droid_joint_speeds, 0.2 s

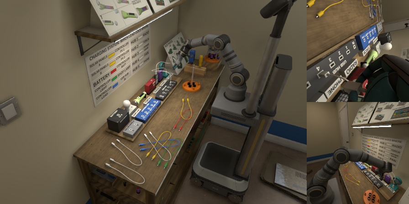R joints 12 34 -13 83 52 66 -148, 564 -74 179, 46 -8 -89, -4 99 -11, 7, tips 15 25 91, 15 49 92, 5 39 55. Torso joints 571. Base. Camera -5 1389 1002, 37 -71 -60, -89 -46 0

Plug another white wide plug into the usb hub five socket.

[0.01, 0.39, -0.01, 0.03, 0.34, -0.28, -0.54, 1.00, -0.004, 0.009, -0.008, 0.000, -0.005, -0.005, 0.000, -0.006, -0.005, 0.004, 0.000, 0.000, 0.00]
